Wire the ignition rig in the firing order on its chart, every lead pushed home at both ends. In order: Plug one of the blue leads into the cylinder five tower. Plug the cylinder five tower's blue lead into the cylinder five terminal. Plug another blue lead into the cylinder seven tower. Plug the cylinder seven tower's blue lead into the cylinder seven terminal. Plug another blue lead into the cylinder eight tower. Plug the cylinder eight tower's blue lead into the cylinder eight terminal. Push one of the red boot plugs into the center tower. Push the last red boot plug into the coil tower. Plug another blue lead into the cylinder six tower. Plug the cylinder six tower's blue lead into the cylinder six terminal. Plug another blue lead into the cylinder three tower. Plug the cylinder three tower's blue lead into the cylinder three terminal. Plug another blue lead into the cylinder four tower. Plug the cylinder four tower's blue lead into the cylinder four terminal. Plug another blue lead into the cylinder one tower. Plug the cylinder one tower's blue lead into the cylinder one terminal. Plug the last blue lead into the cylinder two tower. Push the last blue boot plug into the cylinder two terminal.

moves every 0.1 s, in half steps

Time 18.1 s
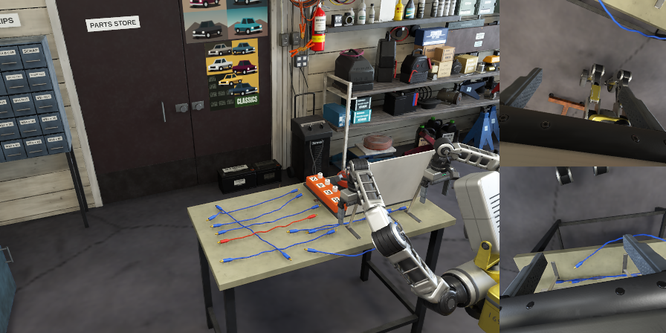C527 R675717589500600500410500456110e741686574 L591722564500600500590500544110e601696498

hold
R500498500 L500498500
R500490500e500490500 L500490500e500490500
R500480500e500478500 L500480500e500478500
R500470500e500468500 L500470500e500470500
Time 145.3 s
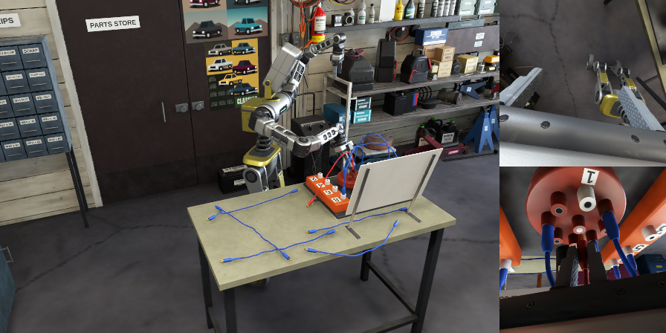C527 R632757741537585462571500571015e559712712 L628663863500600500458500409110e580641905

hold
hold
hold
R500506500
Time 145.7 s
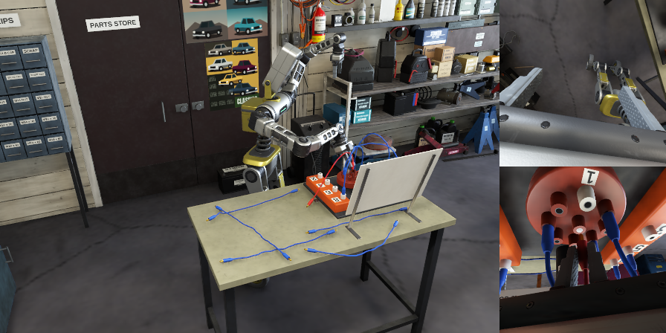C527 R632757741537585462571500571015e559712712 L628663863500600500458500409110e580641905

R500510500
R500512500
R498514501
R497526499
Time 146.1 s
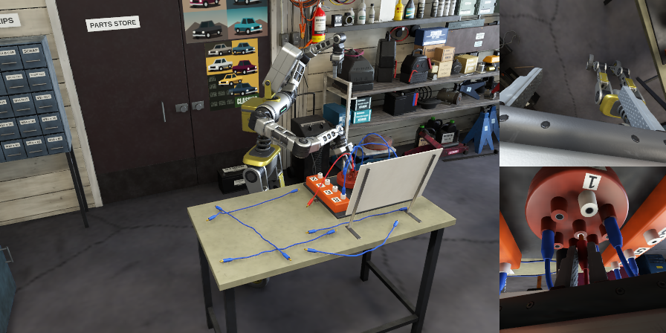C527 R632760741537585462571500571015e559714712 L628663863500600500458500409110e580641905

R499538498501500502500
R497542499503500505500
R496542497504500507500
R496542497
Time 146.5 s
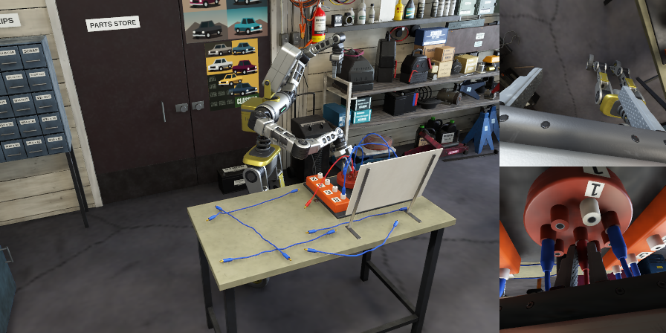C527 R632764741538584462571500570015e558716713 L628663863500600500458500409110e580641905

R496530497
R497514499502500504500
R501498502501498502500
R501494502500498500500
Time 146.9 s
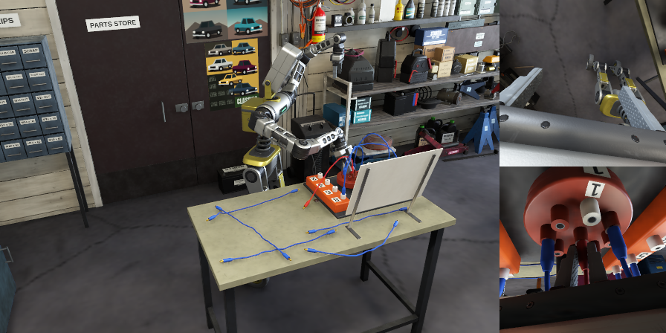C527 R632764741537585462571501571015e558716713 L628663863500600500458500409110e580642905

hold
hold
hold
R500500500500500500500
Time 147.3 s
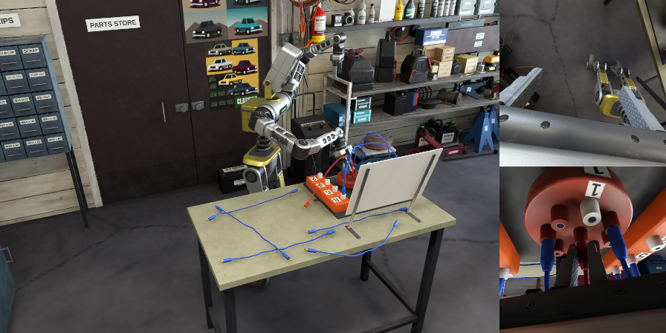C527 R632764741537585462570501571015e558716713 L628663863500600500458500409110e580641905

R498506501501500502510
R498508501501500502506
hold
hold
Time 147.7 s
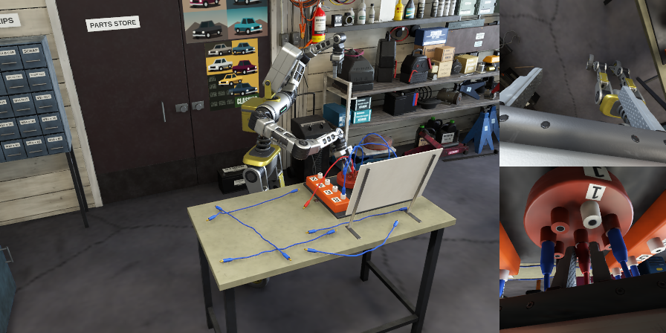C527 R632764741537585463570501571021e558716713 L628663863500600500458500409110e580641905

R500496500
R496474505499500498500e503486496
R491452512502500499500e506474494
R485446515509500509500
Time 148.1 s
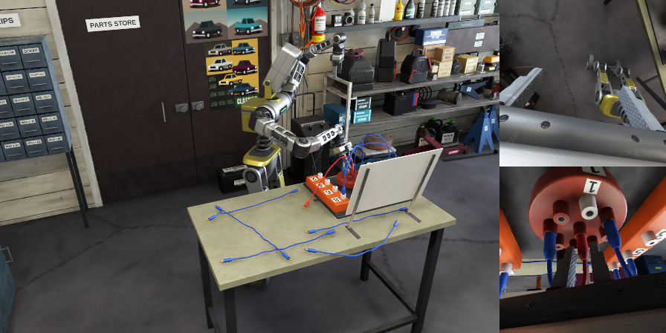C527 R630758742537586464570500571021e559714712 L628663863500600500458500409110e580642905

R484452516518500520500
R480462518525500525500
R475472525526500527500
R472482529525500525500
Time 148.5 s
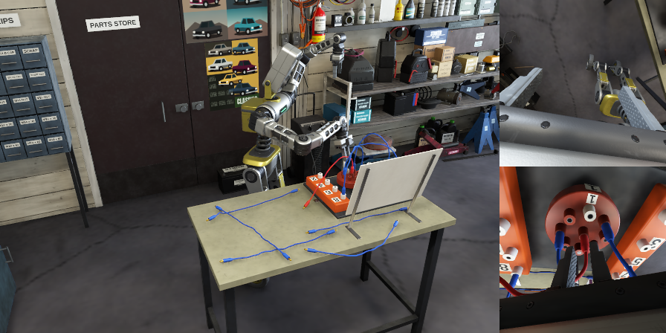C527 R626750747520596480570500571021e560710712 L628663863500600500458500409110e580642905

R471490530525500525500
R470496528526500527500
R469496531526500527500e504492503
R469496531525500525500e504484500
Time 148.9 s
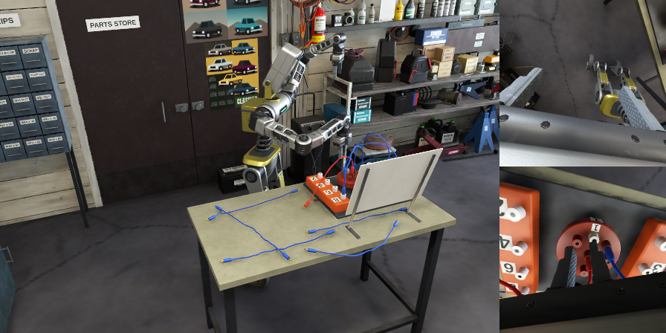C527 R620749753504600497570500571021e561710713 L628663863500600500458500409110e580642905

R471496530525502525500e501484497
R471496530526502527500e502486499
R469496531526500527500e503490501
R467494532525500525500e503494501
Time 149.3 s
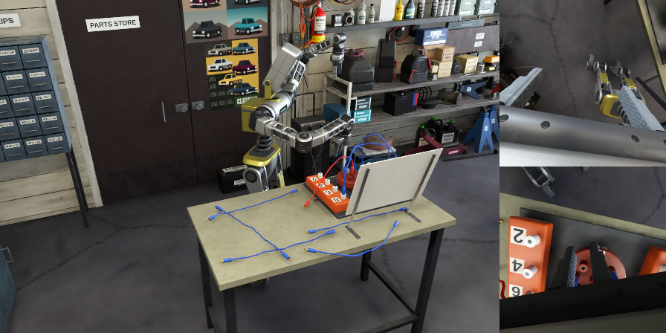C527 R612748760482597518571500571021e561707713 L628663863500600500458500409110e580641905

R465494528523498522500e499502498
R460492497512494505500e477506474
R453488464499488485500e450498446
R450482446490484474500
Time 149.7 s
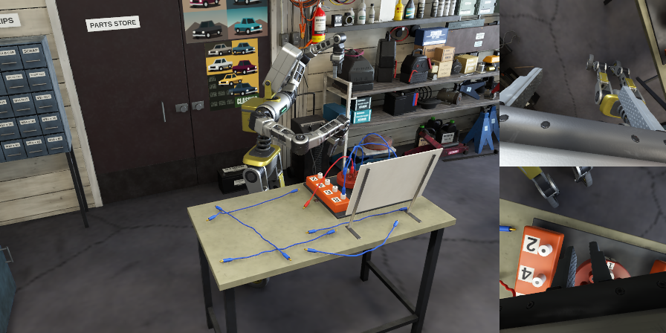C527 R603745758482596522566495575021e556707707 L628663863500600500458500409110e580642905

R447480440487482473500
R446482438487478475500
R449484441487476480500
R468490463492486489500
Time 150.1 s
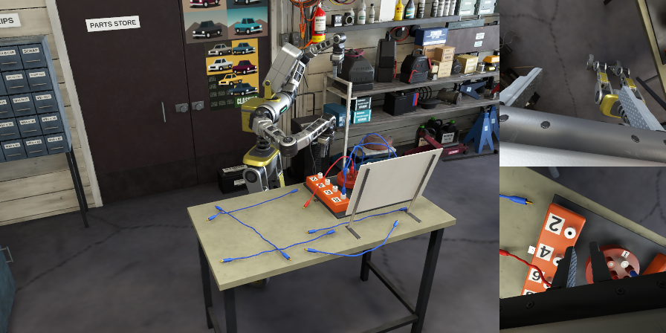C527 R592742745497599511552492585021e541704695 L628663863500600500458500409110e580642905

hold
R500502500500500500500
hold
hold
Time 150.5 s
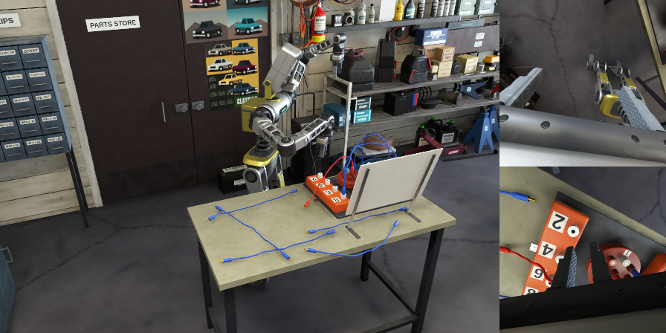C527 R592742745498599511552492585021e539704694 L628663863500600500458500409110e580642905

R480498468493488495500
R464500438486474487500
R460506424483470486500
R468516424484468491500
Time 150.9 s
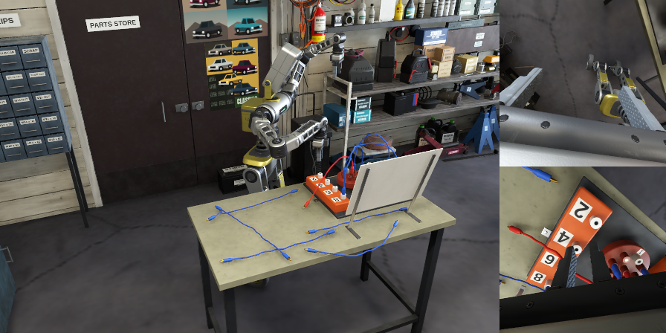C527 R585742732505600501536497593021e528703690 L628663863500600500458500409110e580642905

R477524428482468496500
R482530430482468501500
R482532434484468504500
R478530439485468506500
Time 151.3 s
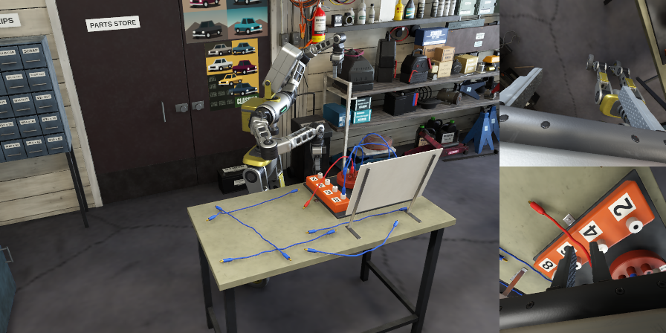C527 R580749717505599490512509599021e517703687 L628663863500600500458500409110e580642905

R474530444485468510500
R474528448486468512500
R472528454487468514500e478494498
R470526457489468517500
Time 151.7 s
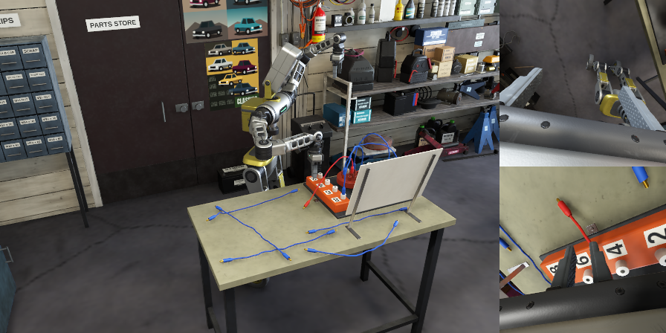C527 R574755706499598481486519597021e510703686 L628663863500600500458500409110e580641905

R470524462490470519500
R469524464491472521500
R470524466492472523500
R471524468493472524525
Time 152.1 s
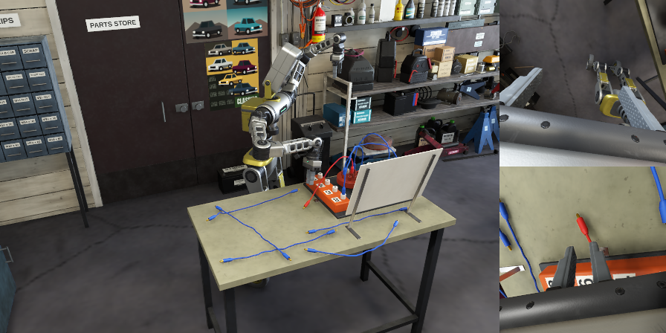C527 R568760699488596474463520591021e508703686 L628663863500600500458500409110e580641905

R474524469493474524500
R477524471496474525500
R482526476498474526500
R484530479498476526500
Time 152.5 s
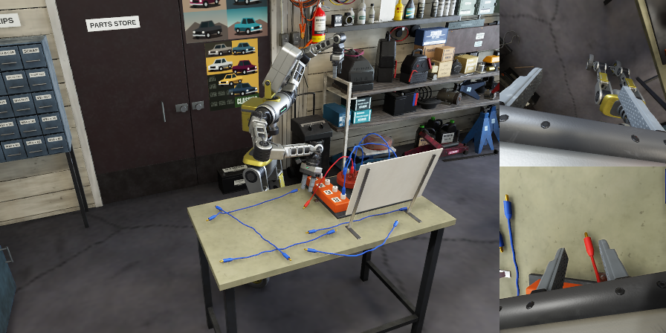C527 R563766693476591468442513581046e509705686 L628663863500600500458500409110e580641905

R490534485499476528500
R498536492499478528500
R509536500499482523500
R514534504500488516500
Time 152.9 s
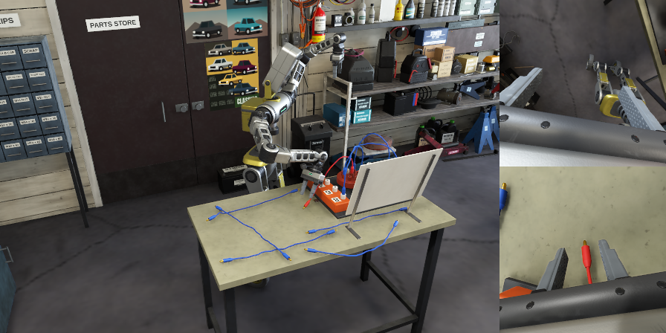C527 R563774692464586463430501571046e516709688 L628663863500600500458500409110e580641905

R509522504500494509500
hold
hold
hold
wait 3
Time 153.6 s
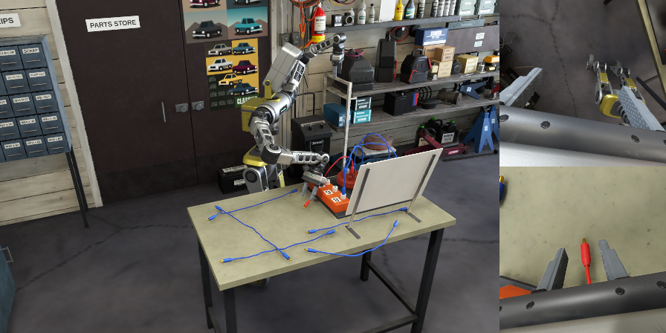C527 R564776692463585462429499570046e519710689 L628663863500600500458500409110e580641905

R502500499
hold
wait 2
R500516500510502490479
R498532501518506479500
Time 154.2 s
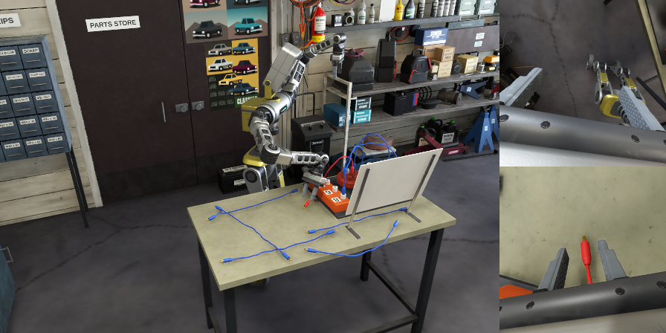C527 R564778692467588467429500571028e518710688 L628663863500600500458500409110e580641905

R497538499520508478500
R499534498517506481500
R500530500512502489500
R500524500
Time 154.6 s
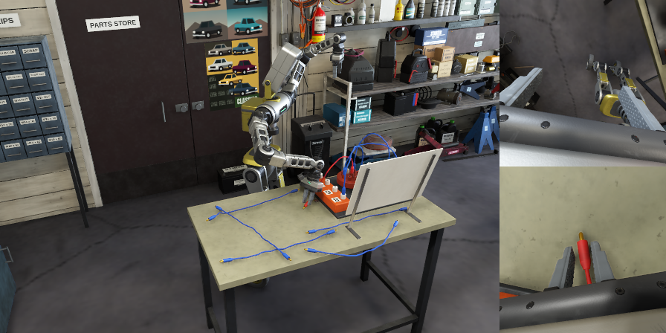C527 R564784692476594477432500573025e511711687 L628663863500600500458500409110e580641905

R500514500501500497500
hold
hold
R500498500500500500475
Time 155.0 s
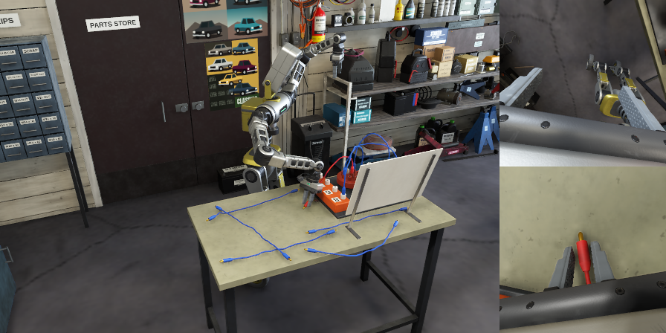C527 R564786692477595478432500573025e510711688 L628663863500600500458500409110e580641905

hold
hold
hold
R500496500
R504474500499500498500e498486496
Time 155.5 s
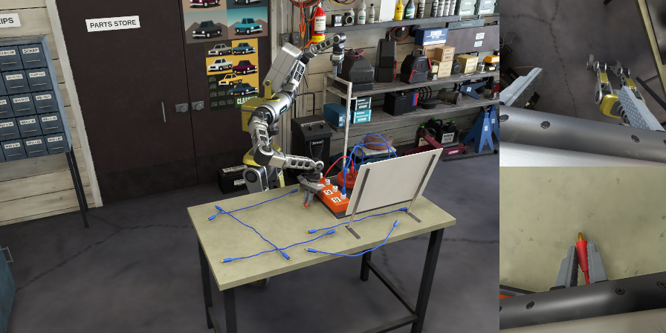C527 R564786692477595478432500573015e510711687 L628663863500600500458500409110e580641905

R512448500502502495500e494474494
R519424501504502486500
R525408500504502477500
R529398495503502473500
